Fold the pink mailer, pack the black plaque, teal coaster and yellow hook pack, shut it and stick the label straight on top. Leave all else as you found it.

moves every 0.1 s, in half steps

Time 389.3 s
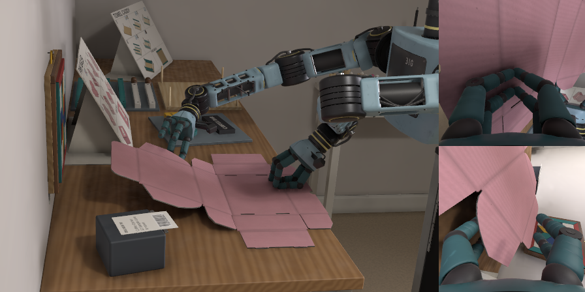C520 R478645647472536411498407463078t519452631i519547631m481547631r481452631e562605721 L548661636433573488428432488000t519508631i519496626m481498627r481510632e571587576

R573462487515462556500 Lr500496498
R582468489517456564500t500494500i500505500m500506500r500495500
R582474489516454560500i500504500
R576478490515456550500t500494500i500506500m500505500r500495500
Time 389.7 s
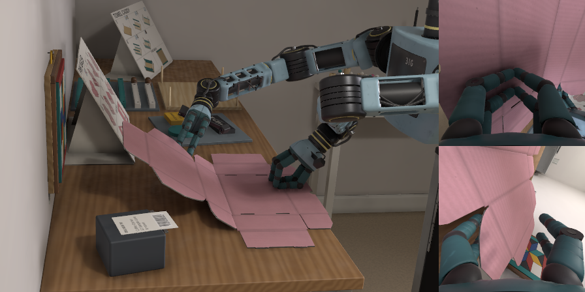C520 R491640645481537409536416459089t519446631i519552631m481552631r481447631e567603730 L548661636433573488428432488000t519508631i519496626m481498627r481510631e571587576

R570484492514456538500t500497500i500504500r500496500
R564486493512458528500t500496500i500506500m500505500r500494500
R561490496511456524500t500498500i500504500
R559494497511456524500t500496500i500506500m500506500r500495500
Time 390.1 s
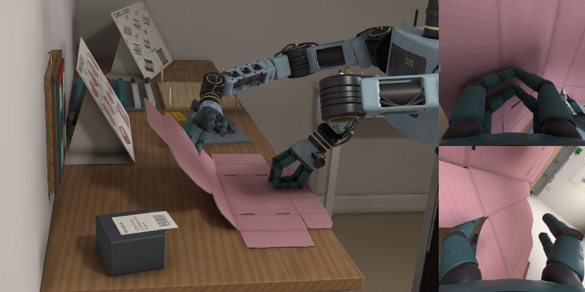C520 R500638645495541409559427464100t518441631i519558631m481557631r481439630e568602733 L548661636433573488428432488000t519508631i519496626m481498627r481510631e571587576

R563500502510452528500t501496500i500504500
R566506505511448534500t501494500i500505500m500506500r500496501
R567514511511442541500 Lm500497501
R564520514510436547500t501495500i500505500m500505500r500497502
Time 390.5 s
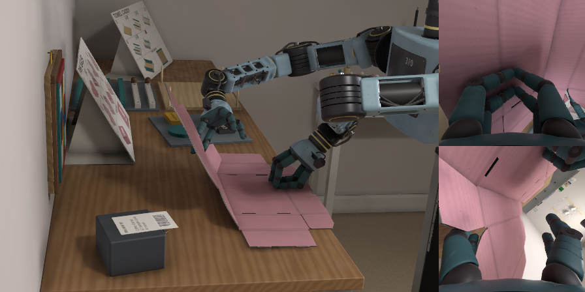C520 R510639647511547412580443479112t518434631i519563631m481563631r481431629e569601734 L548661636433573488428432488000t519508631i519496626m481498627r481510631e571587576

R552526517509430556500t501496500r500500502 Lm500496501
R541528520507424564500
R523530523505416573500r500505502 Li500494503
R507532527507410581500t500501500r500506503
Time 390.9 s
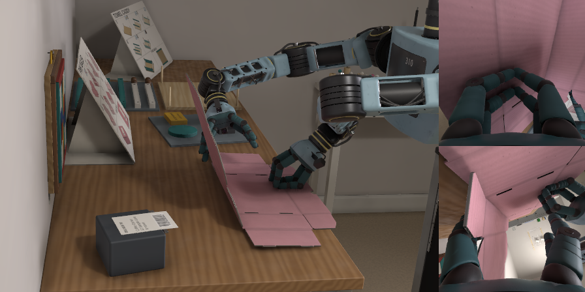C520 R516644651526556422596475514112t519430630i519566631m481566631r481429630e568601733 L548661636433573488428432488000t519508631i519497625m481498626r481510631e571587576

R492534533510400584500t500502500r500507503
R484534535514392583500t500503500r500507503
R480528534517388578500r500507502
R479522528519386572500t499502501r500508503
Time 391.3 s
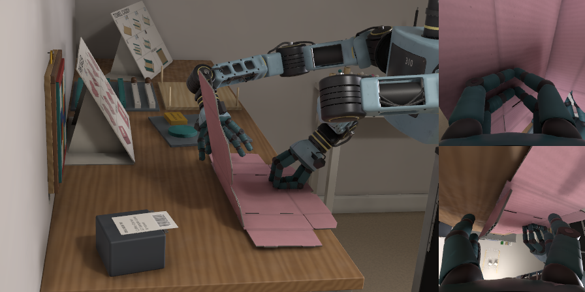C520 R514649658535574443576513564112t519433631i519566631m481566631r481431630e563599725 L548661636433573488428432488000t519508631i519497625m481498626r481510631e571587576

R477514521519386572500r500508503e466462443
R476506512517386572500r500508503
R477502506518396570500 Lm500497502
R482500503519410563500r500507502
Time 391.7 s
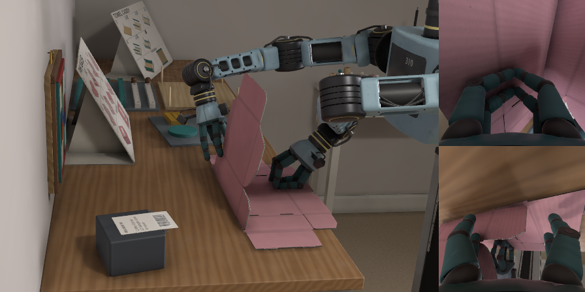C520 R510651661529591470520525595112t518434632i519566631m481566631r481433631e558594718 L548661636433573488428432488000t519508631i519496625m481497626r481510631e571587576

R494502500523434554500
R508506500522456546500
R521512501523472539500r500509503
R529514501521482534500r500510503
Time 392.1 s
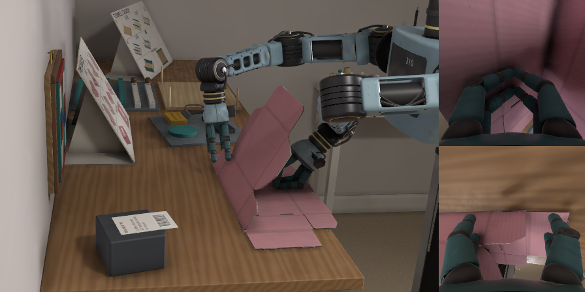C520 R510652661511598486491515598112t518434632i519566631m481566631r481433631e559591721 L548661636433573488428432488000t519508631i519496626m481497626r481510631e571587576

R529514501519488526500 Li500495503
R525512502515494519500
R517508502513496511500r500508503
hold
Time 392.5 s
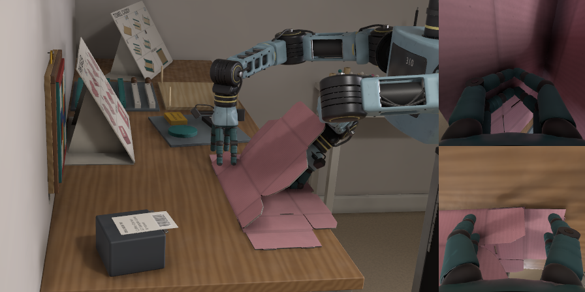C520 R513652661501600493487507599112t518434632i519566631m481566631r481433630e560590724 L548661636433573488428432488000t519508631i519496626m481497626r481510631e571587576

R508506500509496502500
R506506500
R501502504
R494498510506496498500 Li500495503
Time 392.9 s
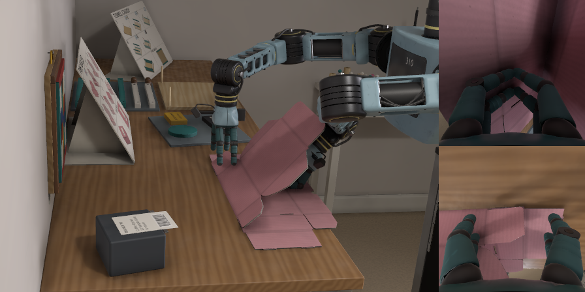C520 R513652662501600494487506599112t518434632i519566631m481566631r481433630e560590724 L548661636433573488428432488000t519508631i519496626m481497626r481510631e571587576

R486492516503496495500
R475488523500498494500
R467488532497504488500r500510504
R460490537493510483500
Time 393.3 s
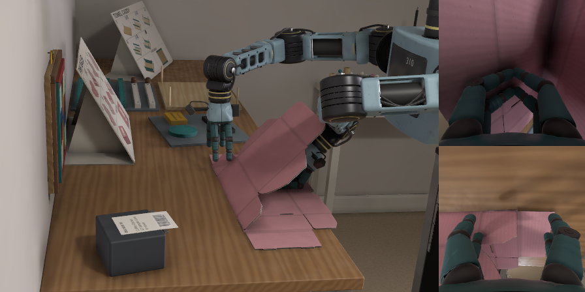C520 R509650666506600494488507599112t518434632i519566631m481566631r481440633e559589723 L548661636433573488428432488000t519508631i519496626m481497626r481510631e571587576

R457492542492518479500r500502501
R457496542492522479500r500495498
R462498537494522485500r500493497
R468502529497520490500r500493497
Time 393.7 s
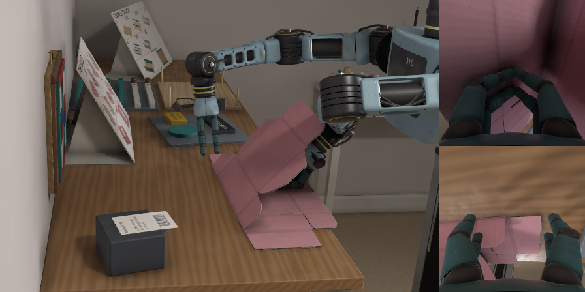C520 R503650672515598488500512599112t518434632i519566631m481566631r481437632e558589720 L548661636433573488428432488000t519508631i519496626m481497626r481510631e571587576

R472504520501518496500
R475506517504516499500
R478508512504514499500
R482508509502514499500
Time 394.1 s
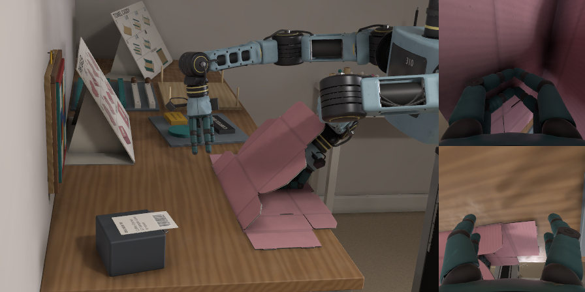C520 R499651674516598488508511599112t518434632i519566631m481566631r481434631e557590717 L548661636433573488428432488000t519508631i519496626m481497626r481510631e571587576

R487508506
hold
hold
Lm500498502
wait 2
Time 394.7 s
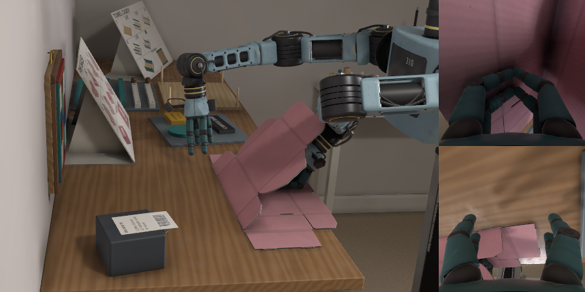C520 R497652675516598488512510599112t518434632i519566631m481566631r481434631e557590716 L548661636433573488428432488000t519508631i519496626m481498627r481510631e571587576

R494496539501506504500t500511500i500488500m500488500r500512500 L497488488502502499500
R490492579502512506500 L496468478501504496500
R486488605502520508500t500510499i500488500r500512500 L495454464502504493500e503458448
R492484603503526510500t500509499i500489499m500490499r500511499 L495448458502504491500t500494497i500504498m500505497r500491496
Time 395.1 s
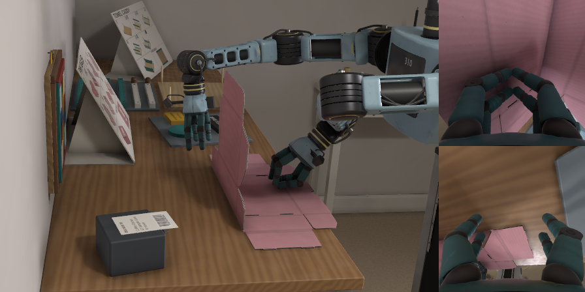C520 R495651684513598487517510598094t518445632i519555631m481555632r481445631e559589722 L547657634434575489426434489000t519507631i519492628m481495628r481509631e571584572

R506482571503532510500t500510500i500489500m500490500r500511500 L488460447502502485500t500485491i500519489m500519487r500478486
R523478533505538511500t500511500i500488500m500489500r500512500 L477474436504502476500t500502501i500495502m500494502r500502501
R549474499507546511500t500512500i500488500m500489500r500512500 L463486421505500465500i500493503m500492503
R573470481509552512500t500511500i500488500m500489500r500512500 L450492412505500457500t500504502m500491503r500504502
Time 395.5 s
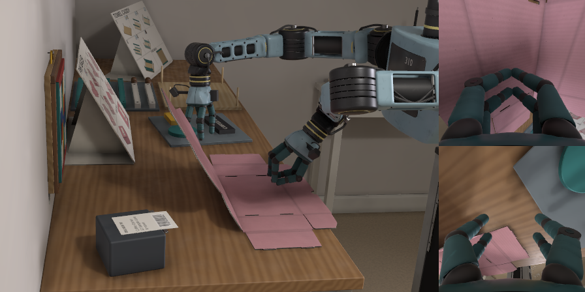C520 R497648693504599488535510593069t518457631i519543631m481544631r481457631e564588732 L544653625443582491419442489000t519507631i519491629m481493629r481508630e573578559

R597468468509556512500t500510500i500490500m500489500r500505500 L443494410508500450500t500501501i500496502m500495502r500501501
R616468461509560512500t500505500i500495500m500496500r500505500 L440494413507500448500i500499501m500498501r500499501
R626468454507562513500t500503500i500497500m500495500r500504500 L440494423508498452500t500501500i500497500m500496500r500501500
R629472449506562515500t500503499i500496499m500496499r500505499 L446496436509498456500t500490494i500513493m500513493r500485492
